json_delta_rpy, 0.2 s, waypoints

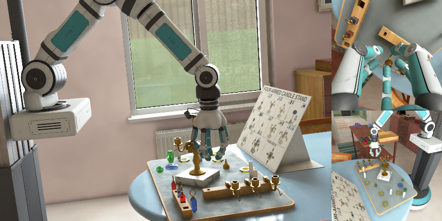R 583 -90 167, -1 3 -100, 97 -25 -2, 35, tips 0 -25 146, 24 -8 147, 15 21 147, -15 21 147, -24 -8 147. Base. Camera 434 -1369 543, 1 99 -17, 100 -3 -9

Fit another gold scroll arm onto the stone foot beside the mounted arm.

{"arm": {"position": {"x": 28.3, "y": -28.5, "z": -24.5}, "rotation": {"roll": 0.1, "pitch": -0.5, "yaw": 8.0}, "thumb": {"thumb_x": 0.0, "thumb_y": -0.4, "thumb_z": 0.8}, "index": {"index_x": 0.2, "index_y": 0.1, "index_z": 0.0}, "middle": {"middle_x": 0.0, "middle_y": 0.2, "middle_z": 0.0}, "ring": {"ring_x": 0.3, "ring_y": -0.6, "ring_z": -0.3}, "little": {"little_x": -0.1, "little_y": 0.0, "little_z": 0.0}}, "base": {"forward": 0.0, "left": -0.1, "turn_left": 0.0}}
